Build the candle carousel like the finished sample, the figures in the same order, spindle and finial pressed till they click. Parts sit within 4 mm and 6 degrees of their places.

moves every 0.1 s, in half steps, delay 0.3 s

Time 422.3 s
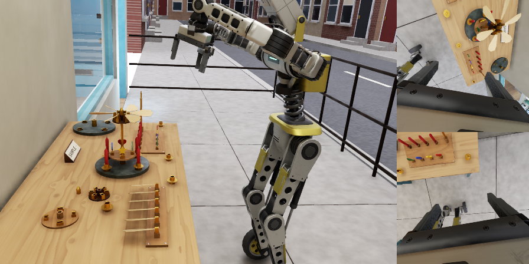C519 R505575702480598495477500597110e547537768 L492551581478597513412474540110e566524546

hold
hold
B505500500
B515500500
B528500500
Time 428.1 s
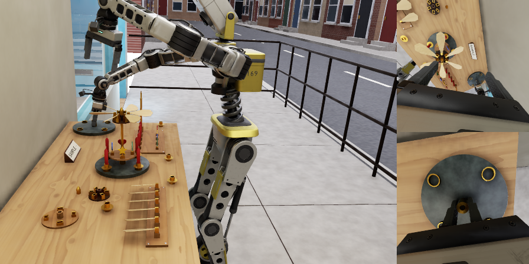C519 R375647680479598495478500597024e445565713 L417552564478597513412475541110e491524529

R556474392e487474477
R556480392
R555484394
R556492397
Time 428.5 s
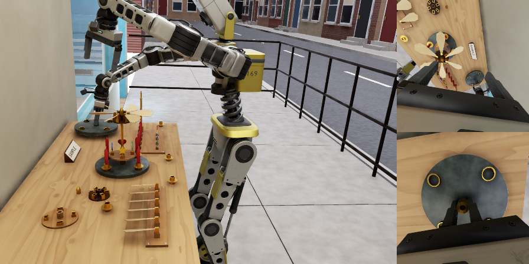C519 R382642667480598496478499598024e444561713 L417552564478597513412475541110e491524529

R553492400
R551494407
R537504434
R520514465
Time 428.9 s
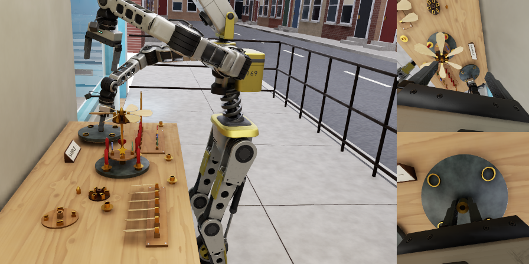C519 R394642645479598496478499598024e442560704 L417552564478597513412475541110e491524529

R507510492500498500500
R503496499
hold
hold
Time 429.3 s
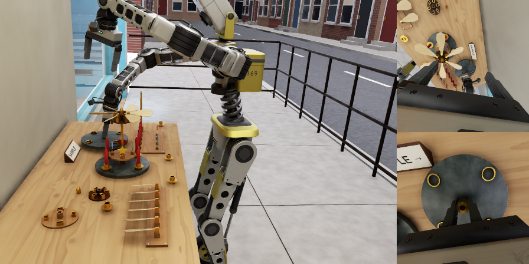C519 R400645633480598496478500597024e441562695 L417552564478597513412475541110e491524529

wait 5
R503488499
hold
hold
R502488501
hold
R502490501500502500500
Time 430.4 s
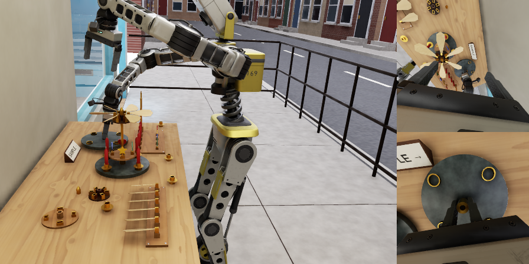C519 R400645633480598495477500597024e441563695 L417552564478597513412475541110e491524529

R500494500
R501498498
R503500499
R503498499
R502494501
hold
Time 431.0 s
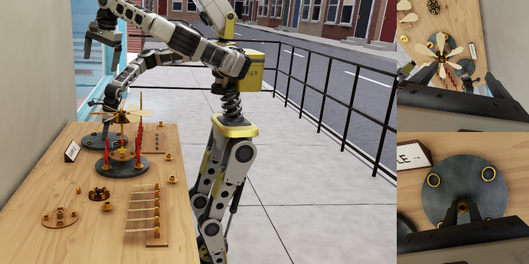C519 R400646633480598496478500597024e441563694 L417552564478597513412475541110e491524529

hold
hold
hold
hold
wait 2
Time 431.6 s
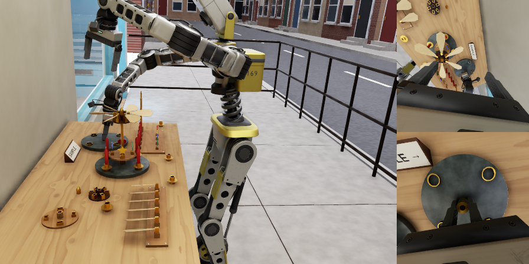C519 R400647633480598495477500597024e441564694 L417552564478597513412475541110e491524529

R500496500 L530500493498506499460
R500508500500500500516 L561500483496512499460
R500510500 L592498472496516499460
R500504500 L610500468494520498466
R508478503 L622500465492524497500
R513446506 L626498465492524497500
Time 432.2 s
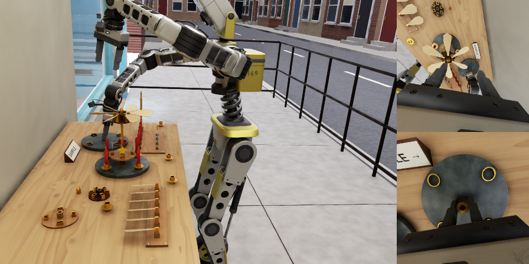C519 R400647632480598495477500597039e441564694 L426552561479597512415476546068e495525525

R516418514500502500500 L627500463492524497500
R514408528e498442544 L627506463491526497500
R498438567500504500500e508454568 L624522464491528497500
R481476605500504500500 L615542467490530499500
